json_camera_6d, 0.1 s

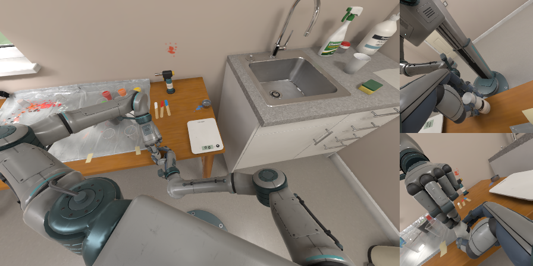R -214 98 714, -86 -17 48, 43 -75 51, 27, tips 17 25 122, 26 67 123, 9 68 123, -8 29 64, -17 31 56. L -218 69 671, 0 56 83, -41 -75 51, 20, tips 15 -30 122, 24 -64 123, 6 -64 122, -8 -28 64, -17 -31 56. Camera 1454, 0 -56 -83
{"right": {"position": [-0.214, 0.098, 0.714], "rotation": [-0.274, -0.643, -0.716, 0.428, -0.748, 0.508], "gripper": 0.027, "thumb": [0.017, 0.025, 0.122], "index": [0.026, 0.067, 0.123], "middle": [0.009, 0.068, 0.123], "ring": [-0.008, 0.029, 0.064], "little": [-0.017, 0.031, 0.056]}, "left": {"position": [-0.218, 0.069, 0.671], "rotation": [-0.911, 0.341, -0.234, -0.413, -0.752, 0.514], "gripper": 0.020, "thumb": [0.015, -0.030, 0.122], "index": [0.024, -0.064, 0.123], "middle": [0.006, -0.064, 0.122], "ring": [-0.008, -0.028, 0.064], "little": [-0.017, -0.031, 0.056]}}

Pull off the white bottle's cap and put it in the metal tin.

{"right": {"position": [-0.214, 0.099, 0.716], "rotation": [-0.274, -0.644, -0.714, 0.430, -0.746, 0.508], "gripper": 0.012, "thumb": [0.021, 0.066, 0.101], "index": [0.021, 0.043, 0.115], "middle": [0.006, 0.046, 0.113], "ring": [-0.009, 0.028, 0.063], "little": [-0.017, 0.031, 0.057]}, "left": {"position": [-0.218, 0.069, 0.672], "rotation": [-0.912, 0.342, -0.228, -0.411, -0.752, 0.516], "gripper": 0.004, "thumb": [0.018, -0.045, 0.117], "index": [0.022, -0.053, 0.121], "middle": [0.006, -0.057, 0.120], "ring": [-0.008, -0.028, 0.063], "little": [-0.016, -0.031, 0.057]}}
